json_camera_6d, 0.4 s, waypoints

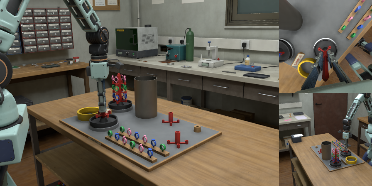R -149 54 1105, 3 97 26, 2 26 -97, 18. Base. Camera 429, -3 -97 -26
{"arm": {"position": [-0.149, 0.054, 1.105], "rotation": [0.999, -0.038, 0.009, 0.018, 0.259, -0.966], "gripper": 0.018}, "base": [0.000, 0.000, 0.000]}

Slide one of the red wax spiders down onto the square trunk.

{"arm": {"position": [-0.148, 0.062, 1.107], "rotation": [0.999, -0.039, 0.009, 0.019, 0.261, -0.965], "gripper": 0.016}, "base": [0.000, 0.000, 0.000]}
